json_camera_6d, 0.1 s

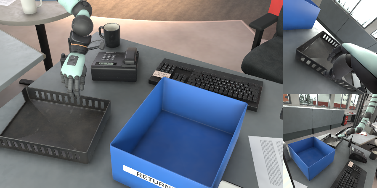R -228 -12 1210, -3 82 57, -23 55 -80, 34, tips 15 23 125, 23 72 125, 5 71 125, -11 40 66, -27 38 60. Base. Camera 866, 0 -76 -65
{"arm": {"position": [-0.228, -0.012, 1.210], "rotation": [0.973, 0.151, -0.173, -0.228, 0.549, -0.804], "gripper": 0.034, "thumb": [0.015, 0.023, 0.125], "index": [0.023, 0.072, 0.125], "middle": [0.005, 0.071, 0.125], "ring": [-0.011, 0.040, 0.066], "little": [-0.027, 0.038, 0.060]}, "base": [0.000, 0.000, 0.000]}

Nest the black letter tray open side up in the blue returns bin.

{"arm": {"position": [-0.224, 0.005, 1.222], "rotation": [0.973, 0.150, -0.173, -0.228, 0.550, -0.803], "gripper": 0.025, "thumb": [0.015, 0.028, 0.125], "index": [0.023, 0.068, 0.125], "middle": [0.005, 0.068, 0.125], "ring": [-0.011, 0.040, 0.067], "little": [-0.027, 0.038, 0.060]}, "base": [0.000, 0.000, 0.000]}
